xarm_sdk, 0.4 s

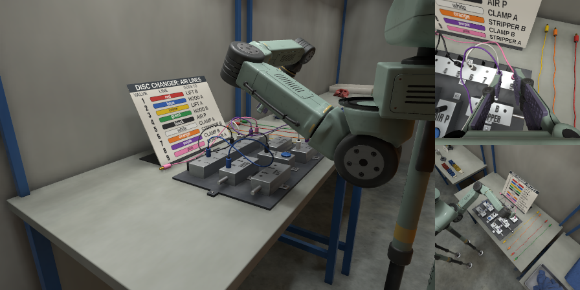R 567 -445 161, 55 -1 -84, 1 -100 1, 24. Base. Camera 283 609 362, 39 -87 -31, -91 -41 -2
arm.set_servo_cartesian([566.7, -444.9, 160.5, 179.0, -33.1, 1.2])
arm.set_gripper_position(169)
base.move(0.0, 0.0, 0.0)

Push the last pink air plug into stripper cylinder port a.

arm.set_servo_cartesian([608.0, -365.5, 209.5, 179.3, -30.0, -32.3])
base.move(0.0, -0.1, 0.0)
